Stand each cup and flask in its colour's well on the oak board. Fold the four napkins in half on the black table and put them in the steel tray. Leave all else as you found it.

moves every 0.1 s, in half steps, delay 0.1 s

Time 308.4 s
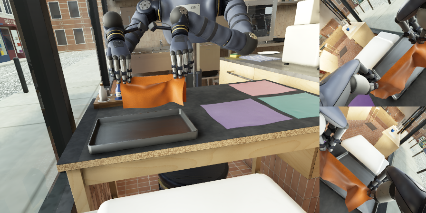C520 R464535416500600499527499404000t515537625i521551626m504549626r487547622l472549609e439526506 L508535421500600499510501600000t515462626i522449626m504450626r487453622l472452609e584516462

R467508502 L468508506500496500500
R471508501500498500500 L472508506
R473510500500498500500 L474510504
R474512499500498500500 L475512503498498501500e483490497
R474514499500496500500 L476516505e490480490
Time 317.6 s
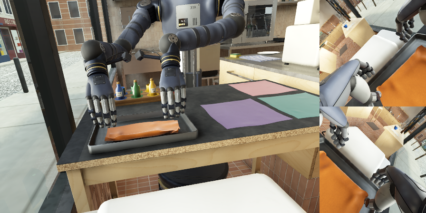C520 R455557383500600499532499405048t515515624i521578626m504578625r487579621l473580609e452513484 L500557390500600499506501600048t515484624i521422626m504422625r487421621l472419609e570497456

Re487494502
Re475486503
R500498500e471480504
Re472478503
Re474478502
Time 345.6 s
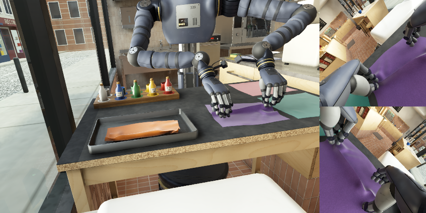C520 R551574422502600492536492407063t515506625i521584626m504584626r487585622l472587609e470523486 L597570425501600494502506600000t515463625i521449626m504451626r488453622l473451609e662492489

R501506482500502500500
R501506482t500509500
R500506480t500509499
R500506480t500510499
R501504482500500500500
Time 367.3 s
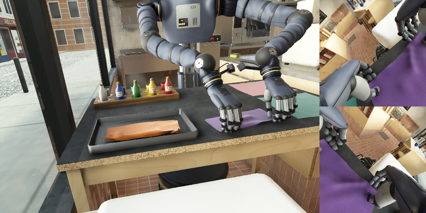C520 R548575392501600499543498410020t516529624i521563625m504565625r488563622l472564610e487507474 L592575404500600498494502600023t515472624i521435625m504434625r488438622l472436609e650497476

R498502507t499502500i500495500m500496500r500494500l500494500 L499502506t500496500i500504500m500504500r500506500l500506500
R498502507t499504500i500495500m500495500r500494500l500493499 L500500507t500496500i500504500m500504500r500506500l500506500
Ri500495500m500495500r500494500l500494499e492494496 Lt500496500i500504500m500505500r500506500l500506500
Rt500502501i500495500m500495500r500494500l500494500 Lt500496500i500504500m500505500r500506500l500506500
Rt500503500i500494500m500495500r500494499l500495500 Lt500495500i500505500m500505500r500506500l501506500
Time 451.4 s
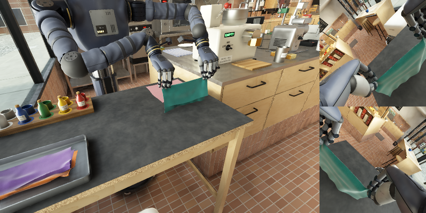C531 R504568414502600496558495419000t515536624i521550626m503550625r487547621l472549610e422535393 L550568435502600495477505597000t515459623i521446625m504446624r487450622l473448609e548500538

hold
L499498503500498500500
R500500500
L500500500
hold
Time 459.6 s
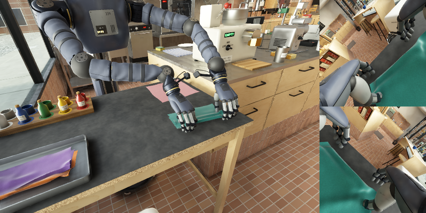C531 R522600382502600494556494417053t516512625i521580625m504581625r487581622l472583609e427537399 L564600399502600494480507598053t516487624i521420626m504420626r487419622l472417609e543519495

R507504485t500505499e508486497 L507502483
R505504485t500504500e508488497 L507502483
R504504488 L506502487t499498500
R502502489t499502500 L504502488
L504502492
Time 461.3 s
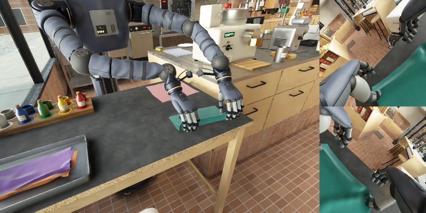C531 R523596381502600495556495417045t515518624i521578625m504579625r487576622l472577609e429533398 L565596395502600496480504598043t515481625i521423625m504423625r487425622l472423609e542517491

R498494507t500503500i500498500r500499500 L500492500503500501500t500496499i500503500m500502500r500503500l500503500
Rt500499500i500498500m500497500r500501500 L498496501503500501500t500502500i500501500m500502500r500498500l500498500
Rt500502500m501500500l500501500 Lm500502500
Rt500507499i500496499m500499500
Rt500499500i500499500m500498500
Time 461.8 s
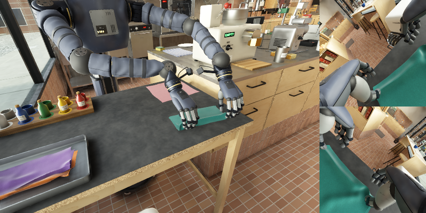C531 R523595382501600497556497417039t515521624i521574625m504577625r487575622l473577609e428533397 L565595395501600498480502598039t515480624i521426625m504425625r487426622l472424609e542517491

Ri500501500 L500502500
R501506496500504500500 L496506499500504500500
R501512491500508500500 L493510498500508500500
R502514493 L496514499e496504495
R501514497 L498514501
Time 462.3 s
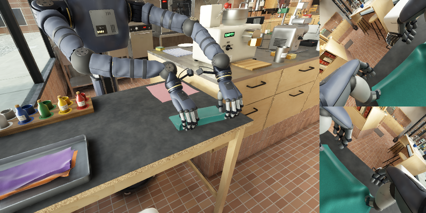C531 R523597380501600497553497415040t515520624i521574625m504574625r487575622l473577609e430534399 L564597395501600498484502599039t515480624i521426625m504426625r487425622l472423609e541518490

R500514500 L500514500
R498512501 L500512500
R500508500 L498508501
R500506500 L498506501
R500504500 L500506500
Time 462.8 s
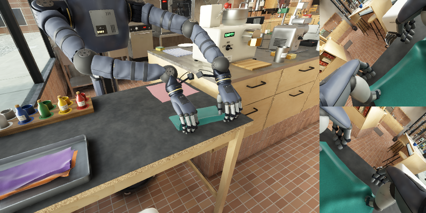C531 R523600380501600497553497415040t515520624i521574625m504574625r487575622l473577609e430535400 L564600395501600498484502599039t515480624i521426625m504426625r487425622l472423609e541520490

Rt500502500i500497500m500498500r500497500l500497500 Lt500498500i500502500m500502500r500502500l501502500
R499502503t500503500i500499500m500500501r500495500l500495500 L499502503t500496500m500501500r500506500l501506500
R498502505i500498500m500498500r500497500 L499502504t500497500i500503500m500503500r500504500l500503500
R496502506t500501500i500500501m500500501r500496500l500496500 L499502504i500501500m500501500r500505500l500504500
Rt501504500i500497500m500498500r500497500 L499502504t500494499i500503499m500502499l500503500
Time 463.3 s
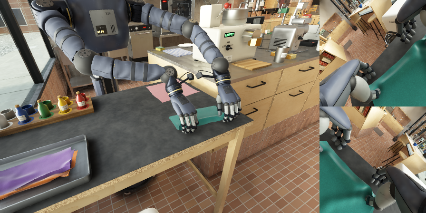C531 R523600381501600497553497415035t515523624i521572625m504573625r487571622l473572609e430535400 L564600396501600498484502599034t515478624i521429625m504428625r487430622l472428609e541520490

R497502503t500503501i500495500m500495500r500497500l500497500 L500502506t500497500i500504500m500505500
R496502506i500494500m500494500r500496500l500496500 L500502506t500497500r500503500l500504500
Rt500503500i500495500m500495500 L499502504t500498501i500503501
R497504503t500504500i500495500m500494500r500496500l500496500 L499502504t500498500i500504500m500504500r500504500l500504500
R497504503t500502500i500498500m500498500r500496500l500496500 L500502506t500498500i500505500m500504500
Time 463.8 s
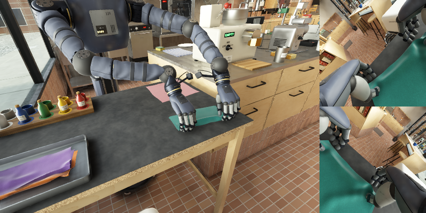C531 R522600382501600497553497415023t515528624i521566625m504567626r487565622l473567609e429536400 L564600397501600498484502599024t515472624i521433626m504433625r487435622l472433609e541519492

R497502503t500504499i500498499m500499499r500495500l500495500 L499502504t500497500m500504500
Rt500501500i500498500m500498500r500499500l500500501 L499502503t500498500m500499500r500504500l500504500
Rt500501500i500498500m500498500r500496500l500497500 Lt500494499i500504499m500501500r500504500l500504500
Rt501505499i500497499m500498499 Lt501492498i500505498m500502499r500504500l500504500
Rt501508498i500495499m500497499r500496500l500496500
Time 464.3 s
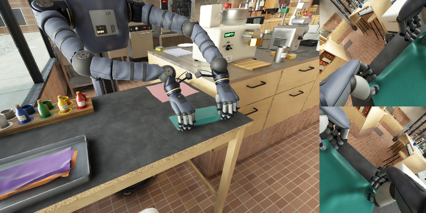C531 R522600383501600497553497415016t515531624i521562625m504563625r487560622l472562609e429536400 L564600398501600498484502599014t516467623i521439625m504436625r487440622l472438609e542519493

Rt501508498 Lt500495499i500503499m500502499r500502500
Ll500501500
Rt500502500m500499500r500499500l500498500 L500498500
Rt499499501r500499500 Lm500501500r500501500l500501500
Rt499497501r500499500 Lt500501500l500501500
Rr500498500l500498500 Lt499502501i500500501
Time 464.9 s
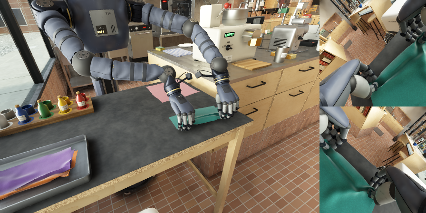C531 R522600383501600497553497415007t516537623i521558624m504560624r487555622l472557609e429536400 L564600398501600498484502599007t516462623i521442624m504439624r487443622l472441609e542519492

Ri500500501 Lt499504501i500499501r500501500
Rt500502500i500498500m500498500 Lt500499500i500501500m500501500l500501500
R499500503t500505499i500497499 L499500503t500496499i500503499m500502500r500502499
Rt500506499i500496499m500497500r500499500 L499500504t500495499
Rl500499500 L499500504m500502500r500501500l501501500
Rt500505498m500497499r500499500 Lt500497499i500502500r500501500
Ri500496499r500498500l501498500 Li500503500l500501500
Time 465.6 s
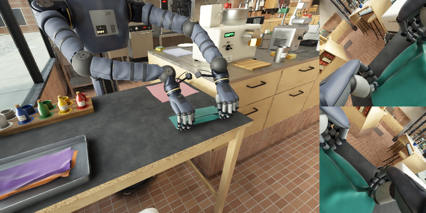C531 R522600383501600497553497415003t516539623i521556625m504558625r487554622l472556609e428536400 L564600399501600498484502599002t516460622i521444624m504441624r487445622l472443609e542519493

Rm500497499 Lm500501500l500501500
R498498501t500505499 L501498502r500501500l500501500
R498496501m500497499 L499494503t500497500i500503499m500501500l500501500
R499492503 L499492503m500501500r500501500l500501500
R499490503m500497499l500499500 L499490503i500503499m500501500r500501500l500501500
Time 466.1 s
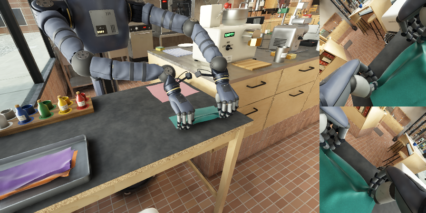C531 R521599383501600497553497415001t516541623i521555625m504558625r487552622l473554609e428536399 L564599399501600498484502599000t516458622i521445625m504443624r487446622l472444609e543518494

R499488503i499496499r500499500e499490492 L501488502t500497499i499504499m500502500r500502500l500502500
R499486503t500504499 L501484502
R499482503m500497500 L499482503
R497480503t500505498 L498482505t500496499i500505499m500501500r500501500l500501500
R497480503t500506498i500495498r500499500l500499500 L498480505
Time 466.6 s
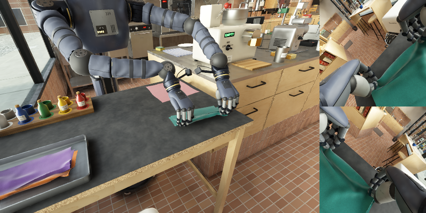C531 R521595384501600497553497415000t516541623i521555625m504555625r487551622l473553609e428534397 L564595400501600498483503599000t515458622i521445625m504445624r487448622l472446609e544516496

R497480503m501497499 L499480504m500501500r500501500
R497482503 L499482503t501495498i500505498r500501500l500501500
R499484503 L499484503m500501499r500501500
R499486503 L501486504r500501500
R498490501 L501490502m500501500
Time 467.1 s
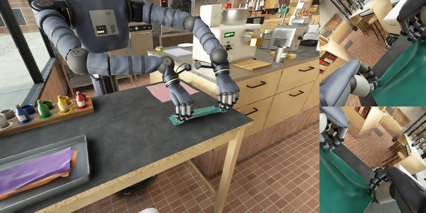C531 R521590385501600497553497415000t516541623i521555625m504555625r487550622l473552609e427533396 L563591401501600498483502599000t516458622i521445625m504446624r487450622l472448609e545513498

hold
R500500500 L500500500
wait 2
R498498501 L498498501
R496494501 L497494503e503488501
R497488503 L496488506
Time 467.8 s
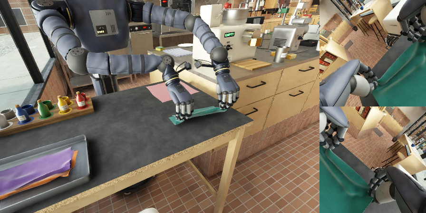C531 R520590385501600497553497415000t516541623i521555625m504555625r487550622l473552609e427532395 L563590401501600498483502599000t516458622i521445625m504446624r487450622l472448609e546512498

R495482504 L494482506
R491478505502498499500 L493478511500498500500
R490472508 L492472513
R489468510 L489466512
R489468510 L490466514501498502500
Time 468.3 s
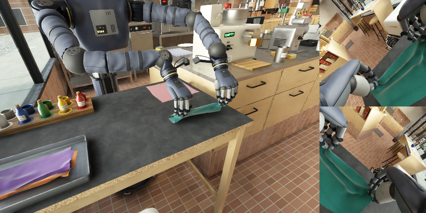C531 R519584387501600498553498415000t516541623i521555625m504555625r487550622l473552609e424531392 L561584403501600498483503598000t516458622i521445625m504446624r487450622l472448609e548507503

R488468508501498502500 L488466513
R486466507e490484482 L486466514502498499500
R483466506500498500500e487484481 L483466512
R479468501500498500500e483488483 L480468509500498500500
R476470498500496500500e481490481 L475470507500496500500
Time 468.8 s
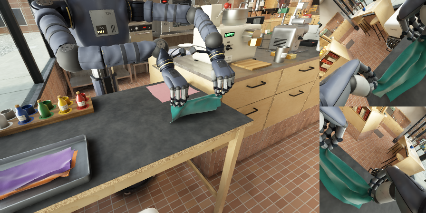C531 R515575389501600498555498416000t516541623i521555625m504555625r487550622l473552609e421528388 L557575407501600498481502598000t516458622i521445625m504446624r487450622l472448609e549503508

R473472495500492500500 L470472504500492500500
R469474490500490500500 L463474503500490500500
R462476484500488500500 L457476498500488500500
R459478479500488500500 L452478496500488500500e500488494
R458480477501488502500 L449480495500488500500e499486485
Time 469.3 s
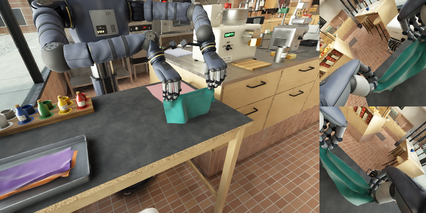C531 R506567386502600498562497421000t516541623i521555625m504555625r487550622l473552609e411525381 L547567407501600498472503596000t516458622i521445625m504446624r487450622l472448609e549500509

R458480477501488502500 L451482494501490502500
R460482478502490499500 L454482495501490502500
R466482480502490499500e453484481 L456482496502490499500
R467486484500490500500 L461484497502492499500
R471488485498492501500 L467488497500492500500
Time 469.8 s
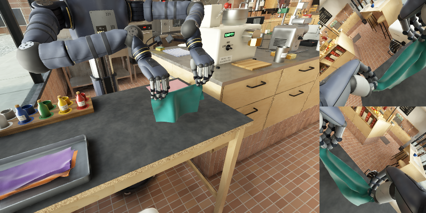C531 R496562380502600498570498428000t516541623i521555625m504555625r487550622l473552609e399522375 L534562406501600498463502593000t516458622i521445625m504446624r487450622l472448609e549497504

R476490487501494502500 L473492497500494500500
R483490489500496500500 L478492499500494500500
R487494492500496500500 L485492499
R490496495 L489496500500498500500
L494498500
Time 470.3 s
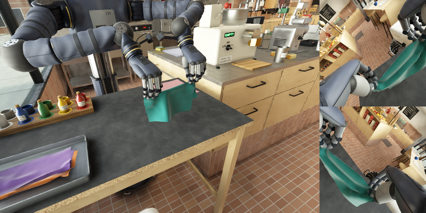C531 R490560377501600498573498432000t516541623i521555625m504555625r487550622l473552609e393521374 L528560405501600498458502591000t516458622i521445625m504446624r487450622l472448609e548497502

hold
hold
R500500500
hold
B500500495
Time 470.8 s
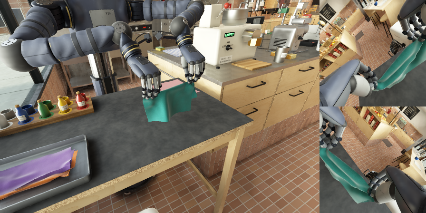C531 R490560377501600498573498432000t516541623i521555625m504555625r487550622l473552609e393521374 L528560405501600498457502590000t516458622i521445625m504446624r487450622l472448609e548497502

B500500484
B500500469
R495500498 L497500497 B500500455
R494500496 B500500444
R494500496 B500500436
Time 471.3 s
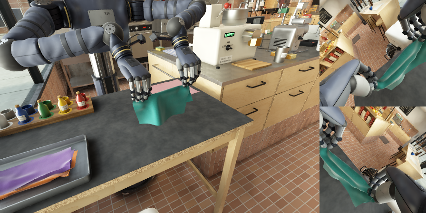C531 R477560370501600498565498424000t516541623i521555625m504555625r487550622l473552609e377521377 L517560393501600498467502595000t516458622i521445625m504446624r487450622l472448609e547498483

L497498499t500495499 B500500431
B500500429
B500500430
Li499506498l500501500 B500500434
L501500502t500495498 B500500441
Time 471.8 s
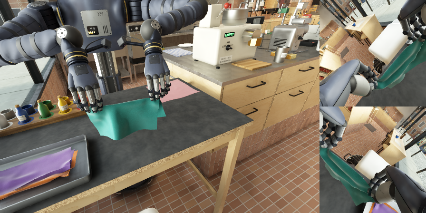C531 R440560357501600498543498410000t516541623i521555625m504555625r487550622l473552609e346521391 L485560369500600498493502600000t516457623i521445625m504446624r487450622l472448609e538497448

Lm500501500r500501500 B500500451
B500500463
L505500502 B500500477
R504500501 B500500491
L507500502
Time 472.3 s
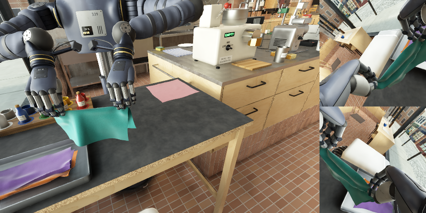C531 R419560354501600498530498405000t517541623i521555625m504555625r487550622l473552609e333521400 L465560360500600498508502600000t516458623i521445625m504447625r487451622l472449609e531497433

R503500501
hold
hold
hold
R500500500 L500500500
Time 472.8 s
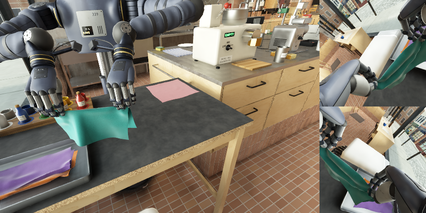C531 R419560355500600498530498405000t517541623i521555625m504555625r487550622l473552609e333521400 L466560360500600498508502600000t516458623i521445625m504447625r487451622l472449609e532497434

hold
hold
hold
hold
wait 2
R504500505500498500500 L505500507500498500500
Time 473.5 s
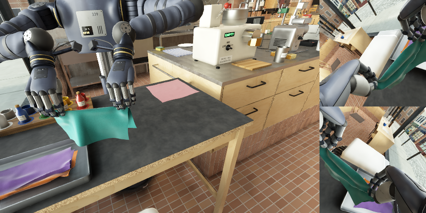C531 R420560355500600498530498405000t517541623i521555625m504555625r487550622l473552609e334521400 L466560360500600498508502600000t516458623i521445625m504447625r487451622l472449609e532498434

R510500509500496500500 L507500513
R514502514500494500500 L511502519500496500500
R517502517500494500500 L515502524500494500500
R523502522500492500500 L517502530500492500500
R528504524500490500500 L521504535500492500500
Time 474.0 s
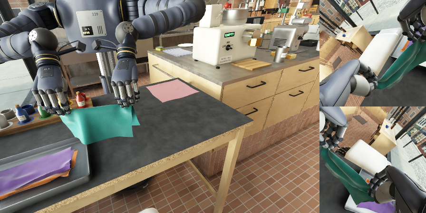C531 R424561359500600498535498406000t516541623i521555625m504555625r487550622l473552609e336522399 L469560366500600498503502600000t516458623i521445625m504447625r487451622l472449609e535498438

R533506529500488500500 L525504540500490500500
R537506532500486500500 L527506546500488500500
R535504534500486500500 L527506548500488500500
R535504534500488500500 L527504548502488499500
R531506529500488500500 L525504546502490499500e520496533
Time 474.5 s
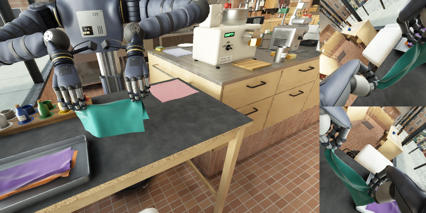C531 R433562367500600498546498411000t516541623i521555625m504555625r487550622l473552609e341524399 L476562378500600498492502600000t515457623i521445625m504447625r487451622l472449609e542499447

R528506526500488500500 L524506545500490500500e518498534
R523506522500490500500 L522506539500490500500e518498532
R519508519502492499500 L518506534502490499500
R517508517501494497500 L516506528502492499500
R514510516499496498500 L513508525500494500500
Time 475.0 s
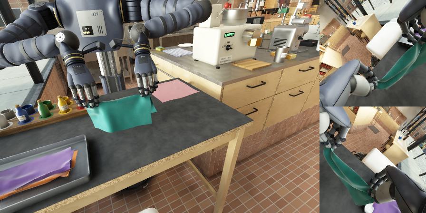C531 R440564373501600498554498416000t516541623i521555625m504555625r487550622l473552609e345526399 L482563388501600498483502599000t515457623i521445625m504447625r487451622l472449609e546499455

R514512516500496500500 L511508524500496500500
R514514514500494500500 L508510523500496500500
R512518509e508502499 L507512521500496500500
R511522500500498500500 L509516520502496499500
R511520494 L510518511502496499500
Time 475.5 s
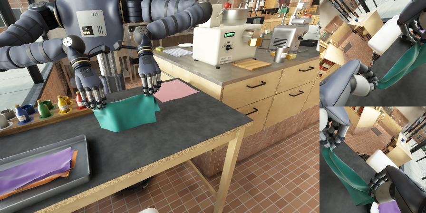C531 R443569376501600498557498418000t516541623i521555625m504555625r487550622l473552609e347527399 L485566394501600498479502598000t515458623i521445625m504447625r487451622l472449609e548501460

R511520490 L511520502
R511520488 L513522493
R510518486 L513522489
R507518483 L510520486
R507518483 L508518487
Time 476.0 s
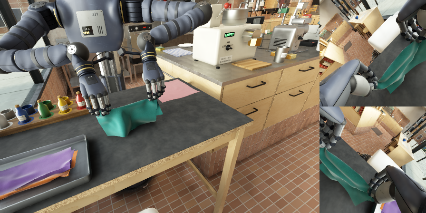C531 R446574372501600498557498418000t516541623i521555625m504555625r487550622l473552609e350529399 L488572393501600498478502598000t515458623i521445625m504447625r487451622l472449609e548503461

R505512490 L506512492
hold
R498500501
hold
hold
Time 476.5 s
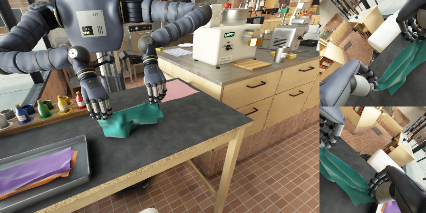C531 R447576371501600498557498418000t516541623i521555625m504555625r487550622l473552609e351530400 L489574392501600498478502598000t515458623i521445625m504447625r487451622l472449609e548503461

R503508490 L504510492
R507518483 L509518482
R510522480 L512522479
R508520480 L512522481
R509520482 L510522481
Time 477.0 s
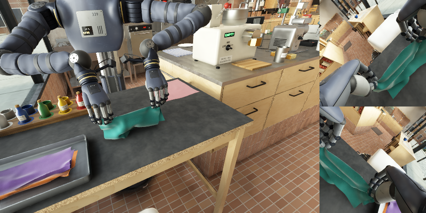C531 R449580367501600498557498418000t517541623i521555625m504555625r487550622l473552609e354531400 L491578387501600499478502598000t515458623i521445625m504447625r487451622l472449609e547505459

R509520482 L509522482
R508520480 L509522482e493504487
R508520480 L510522480e493502486
R509520482 L512522479
R509520482 L510522481
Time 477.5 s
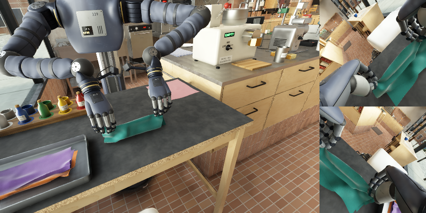C531 R451586362501600498557498418000t516541623i521555625m504555625r487550622l473552609e358533401 L493585382501600498478502598000t515458623i521445625m504447625r487451622l472449609e545506456

R509520482 L510522481
R509520482 L510522481
R509522482 L510520481
R508522480 L510520480
R508520480 L510522480
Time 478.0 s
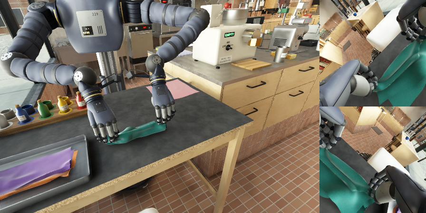C531 R454592357501600498557498418000t517541623i521555625m504555625r487550622l473552609e362534401 L496591377501600499478502598000t515458623i521445625m504447625r487451622l472449609e543509453

R509518482 L509522482
R507518483 L510520481
R507518483 L510518481
R506516487 L507516485
R505512490e512496498 L506514487
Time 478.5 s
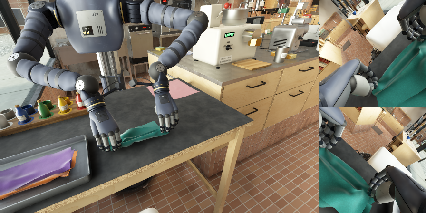C531 R456597352501600498557498418000t516541623i521555625m504555625r487550622l473552609e367535402 L499596372501600499478502598000t515458623i521445625m504447625r487451622l472449609e541511450

R503510490 L507512489e495502491
R503508490 L506510492e495500491
R504508492 L504508492e496502495
R504506492 L504508494e497504497
R501504496 Le500500500
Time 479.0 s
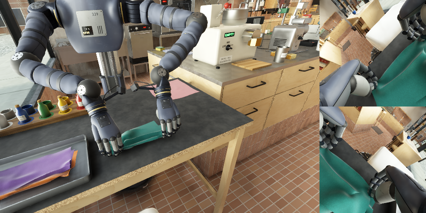C531 R457599350501600498557498418000t516541623i521555625m504555625r487550622l473552609e370535402 L500599369501600498478502598000t515458623i521445625m504447625r487451622l472449609e540512448

hold
L499500498
hold
hold
L501500502498498501500
L499500504t500498500i500504499m500499500r500497500l500498500
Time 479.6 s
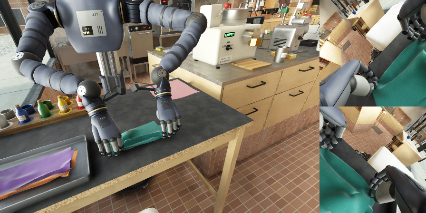C531 R457599350501600498557498418000t517541623i521555625m504555626r487550622l473552609e370535402 L500599369501600498478502598000t515458623i521445625m504447625r487451622l472449609e540512448

L499500504500500500500t500504501i500499500m500496501r500493500l500494500
Lt500508501i500496500m500494500r500492500l500491500
L501500502t499511501i500492500m500493500r500491500l500490500
Lt499509501r500492500l500493500
L498500501t500504500r500495500l500496500
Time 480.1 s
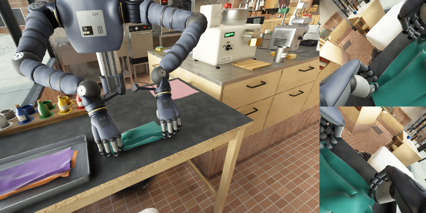C531 R457599350501600498557498418000t516541623i521555625m504555626r487550622l473552609e370535402 L500599370501600498477502597012t515467624i521440625m504439625r487441621l472438609e540512449

Lt500503500i500496500m500497500r500495500l501496500
Lt500503500m500497500
Li500498500
Lt500502500l500499500
Lt500504500i500497500m500497500r500497500l500497500
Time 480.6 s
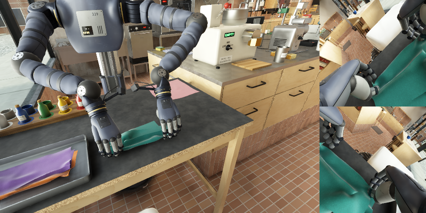C531 R457599350501600498557498418000t516541623i521555625m504555626r487550622l473552609e370535402 L500599370501600498477502597021t515471624i521435625m504435625r487435621l473433609e540512449

Lt500505500
Lt500506500i500497500m500496500r500497500l500496500
L501494502t500503500i500498500m500498500r500498500
L499488503t500502500i500496500m500496500r500496500l500496500
L499484503i500497500r500497500
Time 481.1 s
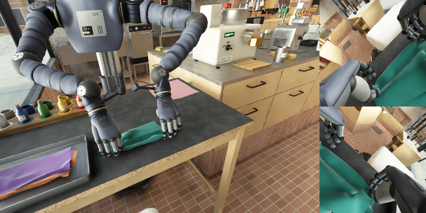C531 R457599350501600498557498418000t516541623i521555625m504555626r487550622l473552609e370535402 L500598370501600498477502597032t515477624i521431625m504430625r487430621l473428609e541512449

L499484503t500503500i500496500m500496500r500496500l500495500
L498488511497500499500t500504500i500496500m500496500r500496500l500495500
L494494519497500497500t500504500i500496500m500496500r500496500
L493498524497500497500t500505500i500495500m500495500r500495500l500495500
L493500524496500499500l500497500
